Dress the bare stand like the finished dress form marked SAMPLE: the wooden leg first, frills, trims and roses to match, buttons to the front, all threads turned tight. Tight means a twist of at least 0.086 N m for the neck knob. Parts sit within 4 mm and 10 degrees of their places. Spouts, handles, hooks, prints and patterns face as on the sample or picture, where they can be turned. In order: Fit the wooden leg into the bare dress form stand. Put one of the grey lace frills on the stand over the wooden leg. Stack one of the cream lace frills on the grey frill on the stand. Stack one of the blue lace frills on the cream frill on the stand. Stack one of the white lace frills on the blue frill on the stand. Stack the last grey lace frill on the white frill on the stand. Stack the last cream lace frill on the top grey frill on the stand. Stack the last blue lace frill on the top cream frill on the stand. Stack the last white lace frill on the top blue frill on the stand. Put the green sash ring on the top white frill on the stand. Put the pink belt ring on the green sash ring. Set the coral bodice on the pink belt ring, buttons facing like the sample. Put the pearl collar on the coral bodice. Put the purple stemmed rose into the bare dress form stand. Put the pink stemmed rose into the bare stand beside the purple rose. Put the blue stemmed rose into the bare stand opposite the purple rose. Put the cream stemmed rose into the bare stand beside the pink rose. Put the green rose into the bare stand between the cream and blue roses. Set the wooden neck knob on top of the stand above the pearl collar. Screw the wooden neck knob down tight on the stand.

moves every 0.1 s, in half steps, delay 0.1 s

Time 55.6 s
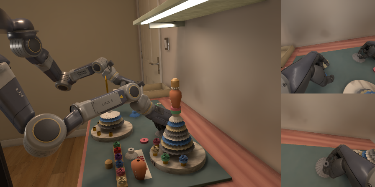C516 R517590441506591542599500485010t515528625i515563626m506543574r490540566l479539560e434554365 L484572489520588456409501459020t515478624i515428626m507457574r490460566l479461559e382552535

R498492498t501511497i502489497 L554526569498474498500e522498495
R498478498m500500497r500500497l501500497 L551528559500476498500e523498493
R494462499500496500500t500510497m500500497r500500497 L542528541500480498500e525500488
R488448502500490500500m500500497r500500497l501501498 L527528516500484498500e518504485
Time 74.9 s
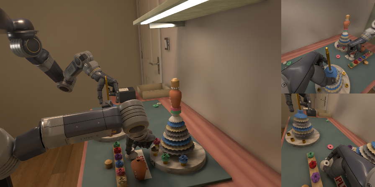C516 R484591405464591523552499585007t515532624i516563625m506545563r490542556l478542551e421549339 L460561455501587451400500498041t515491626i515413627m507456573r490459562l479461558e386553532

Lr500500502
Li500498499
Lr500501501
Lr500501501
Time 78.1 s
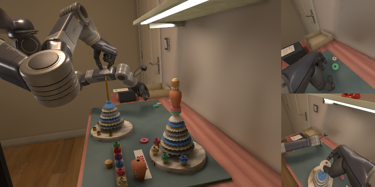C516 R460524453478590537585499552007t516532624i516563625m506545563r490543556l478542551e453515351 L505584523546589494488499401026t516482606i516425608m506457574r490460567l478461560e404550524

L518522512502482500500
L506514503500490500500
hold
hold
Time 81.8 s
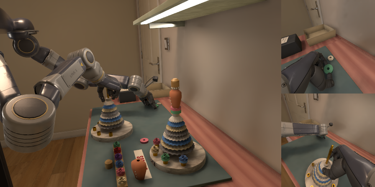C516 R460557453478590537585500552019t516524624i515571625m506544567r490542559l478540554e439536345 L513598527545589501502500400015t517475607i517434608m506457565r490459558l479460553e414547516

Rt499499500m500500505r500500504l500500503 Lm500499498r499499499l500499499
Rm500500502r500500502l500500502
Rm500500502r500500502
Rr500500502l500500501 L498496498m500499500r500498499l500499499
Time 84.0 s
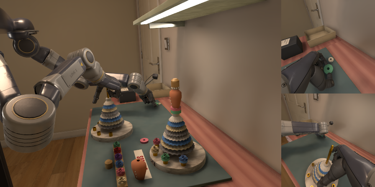C516 R460557453478590537585500552072t516488623i515606624m506544574r490540567l479540559e440536345 L513595527545589501502500400016t517475607i517434608m506455563r490457556l478458551e414546517

R506466485t500504501i500490502 L495466497500504500500e504492512
R509460481500504500500t499512502i499482499 L488452488500512500500e489496522
R511464478500508500500t499514501i499484496 L478444475500522500500e475504526
R517486475500514500500t500512498i500487487 L466436460500530500500e467510527
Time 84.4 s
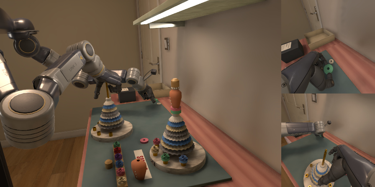C516 R462551450479590537586499550056t515496625i515591624m506544574r490540567l479540559e441533344 L512587525545589498496500400016t517475607i517434608m506455563r490457556l478458551e412546520

R524512472500520500500t500509493i501488485 L458432447500534500500e465512525
R532534469500528500500t500511486i501491489 L455434442500536500500e467510521
R536548467502532500500t501510485i501497495 L453436438500536500500e473506520
R536554467502534500500t500508493i500501499 L453436436500536500500
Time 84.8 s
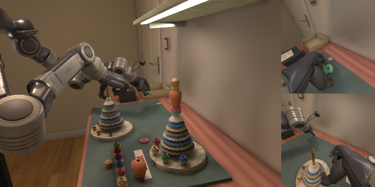C516 R469555443486590541594500534033t516512614i516576608m506544574r490540567l479540559e437535341 L503572513544589487470500405016t517475607i517434608m506455563r490457556l478458551e404548525

R536554467500536500500t500503499i501496499m500500499r500501498l500500499e465536495 L453438436500536500500
R535554465500536500500t500503497i500499500m500500501r500500499l500500501e465532499 L453438436500538502500
R535554465500534500500t500501496m500500501e464534503 L453438436500538502500
R535554463500534500500t500501497r500500501e465536507 L452438434500536500500
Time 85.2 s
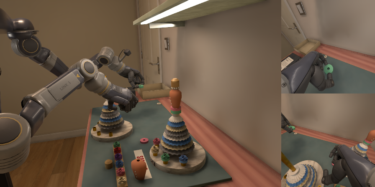C516 R478567436497590544600500508027t516518608i516575607m506544574r490540565l479539559e428543339 L492559499538589476445501417016t517475607i517434608m506455563r490457556l478458551e400549529

R537552462500536500500e467534511 L454438434498536500500
R539550462502536500500e472530514 L454438434498536500500
R537550462502534500500 L452440432500536500500
R534550469500532500500 L450442430500538502500
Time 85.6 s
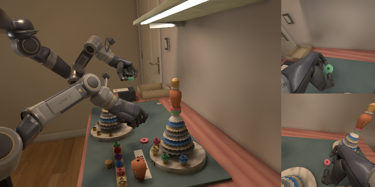C516 R487579428508589545598500481027t516518606i516575608m506544575r490540566l479540560e420551341 L482545484530589466424501435016t517475607i517434608m506455563r490457556l478458551e402545531

R529548478500530500500 L450444428498538502500
R521538491500524498500 L449448426498536500500e534470497
R510526501500516498500 L447454427500536500500e536470495
R502514502500508500500 L446468429500534500500e531480488
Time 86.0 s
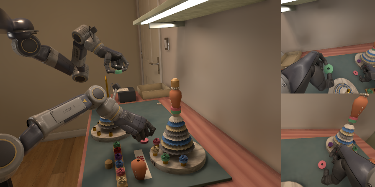C516 R493589424517589542592500462027t516518606i516576608m506544575r490540566l479540560e416557347 L470533467519589459409500459016t517475607i517434608m506455563r490457556l478458551e409540531

L450484432498530500500
L462500449498524500500
L475510469500516500500
L486510488500508500500
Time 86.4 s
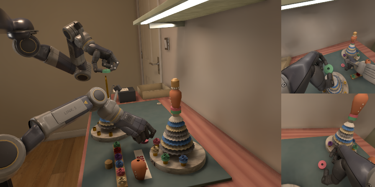C516 R494590424518589542592500460027t516518606i516576608m506544575r490540566l479540560e416558348 L460531454510589456402500478016t517475607i517434608m506455563r490457556l478458551e414537528

hold
L498500500
hold
R498500500
R501512506 L498502500496500499500
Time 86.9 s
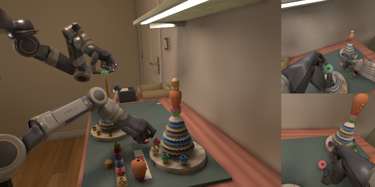C516 R494590424518589542592500460027t516518606i516576608m506544575r490540566l479540560e416558348 L460532453509589456402500480016t517475607i517434608m506455563r490457556l478458551e413539527

R504524512e507502509 L500504502494500499500
R502528516e510502511 L501508504494500499500
R504528514 L498512502494500499500
R504524512 L498516500
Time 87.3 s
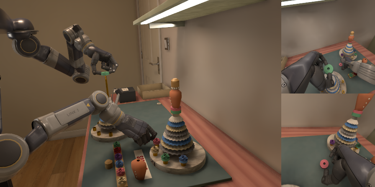C516 R494594426518589542592500460027t516518606i516576608m506544575r490540566l479540560e417558350 L460533453510588453402500480016t517475607i517434608m506455563r490457556l478458551e410541528

R501518508500498498500t501504500i501496500 L498520498
R499510504t501505500i501495500 L498530500
R498502500500502500500i501495500 L498544500e462528501
R500500500i500495500 L498560500
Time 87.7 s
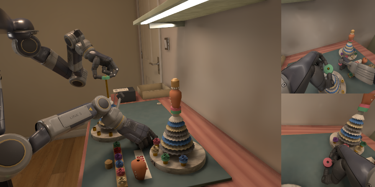C516 R495598428518589542592500461023t517520606i517572608m506544575r490540566l479540560e417559351 L460538454510587451402500480016t517475607i517434608m506455563r490457556l478458551e405546527

Ri500495500 L498570500
Rt500501500i500495500 L498564498
Rt500504500i500495500 L498550498
Rt500501499i500499499m500500499 L498534500e469516496
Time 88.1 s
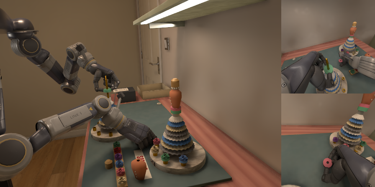C516 R495598428518589542592500460018t517522606i517567608m506544575r490540566l479540560e417559352 L460552453510587451402500480016t517475607i517434608m506455563r490457556l478458551e393555525

Rt500503499i501497498m500500497r500500498l500500498 L498522500
Rr500500497 L498510500
Rt499501500i500498499m500500497r500500497l501500497 L498502500500498500500t499497498i501504499
Rm500500497r500500497 Lt500499500i500502500
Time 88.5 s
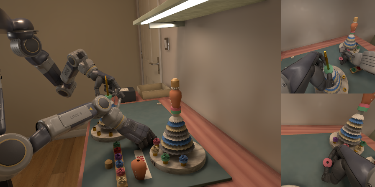C516 R495598428518589542592500460016t517524606i518567608m506544572r490540564l479540558e417559352 L460558454510587451402500480015t517475607i517434608m506455563r490457556l478458551e388558524

Rm500500497r500500497l500500498 L498498500500502500500t500501500i500499500
Rr500501498l500500498 Lt500503500i500498500
L498500500t500504500i500497499
Lt499505501i499496500
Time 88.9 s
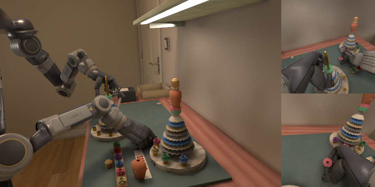C516 R495598428518589542592500460017t517524606i517567608m506544569r490540561l479540556e417559352 L460558454510587451402500481018t517476607i517432608m506455563r490457556l478458551e388558524

Lt499505500i499493500m500501505r500502504l500502504
Lm500501506l500501503
Lt500501499i500497499m500500506r500502507l501502506
Lm500500506r500501504l500501503
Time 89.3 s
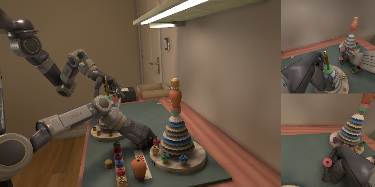C516 R495598428518589542592500460017t517524606i517567608m506544569r490541561l479540555e417559352 L460558454510587451402500481026t516482607i516425608m506456567r490458559l478459553e388558524

R498494498 Lm500501505r500500504l500500503
R498488498 Lr500500502l500500502
R500484500 Lr500500502
R498484500 Lm500500501r500500502l501500501
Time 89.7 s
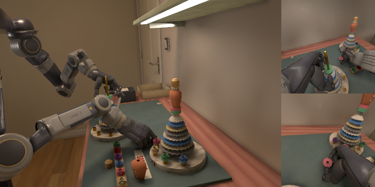C516 R495597428518589542592500460017t516524606i517567608m506544569r490541561l479540555e417559352 L460558454510587451402500481026t516482607i517425607m506457573r490459564l478460558e388558524

R498488500 Ll501500501
hold
hold
Lr500501500
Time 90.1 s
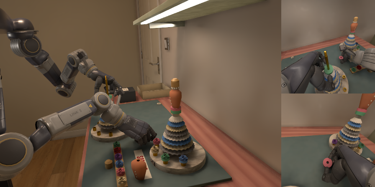C516 R495595428518589542592500460017t516524606i517567608m506544569r490541561l479540555e418559351 L460558454510587451402500481026t516482607i517425607m506457574r490459566l479460559e388558524

R498498500 L498496500
R498486500 L495484509
R496468501500498500500e515488494 L494468517
R489450506500488500500e520480485 L496460527502498500500
R481434511500480500500e523476479 L501462532502496500500
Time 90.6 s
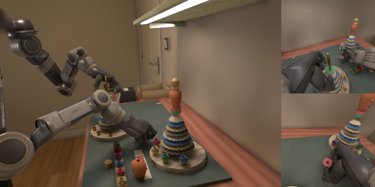C516 R495592428518589542592500460017t516524606i517567608m506544569r490541561l479540555e419558351 L460554456510587451402500481026t516482607i517425607m506457574r490460566l479460559e389557526

R472420516500474500500e527470478 L515480546504492501500
R461410522500470500500e531464479 L533502562506488503500t500497500i500503501
R455406527500468500500e538460483 L547522572507486505500i500502500m500500499
R454408529500466500500e541458488 L553532577509484505500i500502500m500499500
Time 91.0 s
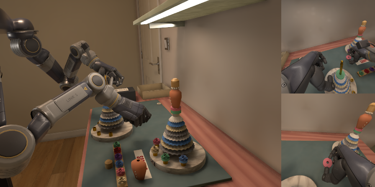C516 R489575432510589544598500478017t516524607i517567608m506544569r490541561l479540555e425551346 L464550466512588455403500475025t516481607i517425608m506457574r490460566l479460559e390553530

R454408531500468502500t501502499m500500499r499501499l500501499e544456494 L556536579509482505500i500502499m500499500
R454408531500470502500i501497499m500500498r499501498e549454501 L556540579509482505500i500501500m500500501
R454410531500470500500i501496499m500500497l500501498e549452505 L555540577511484505500i500502500m500501500
R452410531500470500500t500502499m500500497r500501498l500501498e550448511 L557538577511484505500i500500501
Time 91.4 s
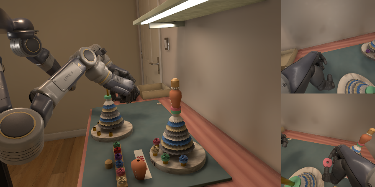C516 R479555438499589545600500502016t517524606i517567608m506544568r490542560l479541554e435541344 L476559484513592462407497463022t516479607i517428607m506456574r490460566l479460559e389551533

R450412533500472500500r500501498l500501498e551446519 L557536577508482503500i500499500
R448418536500472500500t500504498i501494498m500501498r500501498e548448526 L555536577508482503500i500499500
R451438539502476500500m500501498r500501498l500500499e539462531 L556534579511482505500
R455462539502480500500e529474532 L555532577511482505500
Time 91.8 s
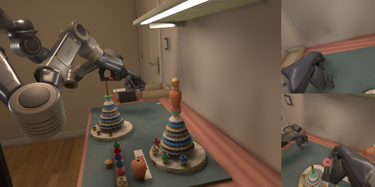C516 R468535446489589544597500524016t517525606i518567608m506544564r490543557l478542552e446529349 L490567501514594470413497451022t516479607i517428608m506457574r490460566l479460559e392548534

R464488533500486500500t500503499 L557532577508484503500
R475508526500490502500t500502499 L558530579508484503500
R486510514t500501499i500496499m500500502r500499501l501500501 L556532579511482505500
Rm500499503r500499503l501499502 L555532577511482505500e548468493
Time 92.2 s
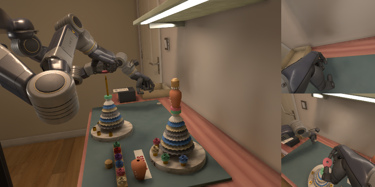C516 R460532453484589542594500535016t518525607i518567608m506545563r490543556l478541551e450526355 L503575520513597478420497440022t516479607i517428608m506457574r490460566l479460559e400543535

Rm500499504r500499503 L554534571510484503500e549466489
Rl501499502 L549538564508484503500
L534538542506488501500
L519534520506492499500
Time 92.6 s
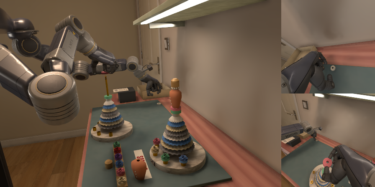C516 R459532454483589542593500536016t518525607i517567609m506544567r490542559l479540554e450527355 L515584536511598486428498430022t516479607i517428608m506457574r490460566l479460559e411536532

L507520505
L500506498502498500500
hold
hold
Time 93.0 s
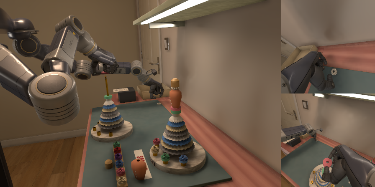C516 R459532454483589542593500536016t518525607i517567609m506544567r490542560l479540554e450527355 L518589539512599489431500428022t516479607i517428608m506457574r490460566l479460559e414536529

hold
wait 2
L499496496
hold
L498498498
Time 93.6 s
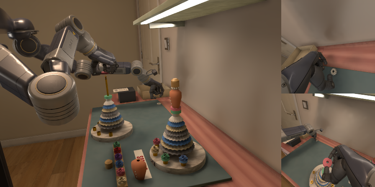C516 R459532454483589542593500536016t518525607i517567609m506544567r490542560l479540554e450527355 L518589539512599489431500428022t516479607i517428608m506457574r490460566l479460559e414536529

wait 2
R500504500
R502510498
R500514498t499501499i501495498m500500501r500499501
R498518498
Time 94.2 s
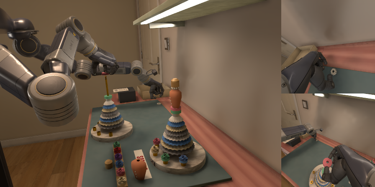C516 R460533454483589542593500536016t518525607i517567609m506544567r490542560l479540554e450528355 L518589539512599489431500428022t516479607i517428608m506457574r490460566l479460559e414536529

R498522498
R498530498
R500548498e478528487
R498564498e469536484
